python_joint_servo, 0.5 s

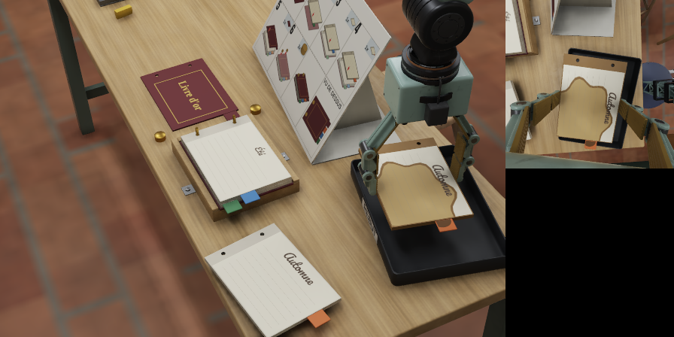R joints 13 32 130 0 17 -88, 591 -126 92, 2 -1 -100, -97 24 -2, 143. Torso joints 167. Camera 1245 754 1130, -27 -68 -68, -91 41 -5
arm.servo_j([0.221, 0.554, 2.273, -0.003, 0.294, -1.543])
arm.gripper.move(0.143)
torso.move(0.167)

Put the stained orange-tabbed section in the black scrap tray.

arm.servo_j([0.222, 0.592, 2.311, 0.009, 0.241, -1.543])
arm.gripper.move(0.131)
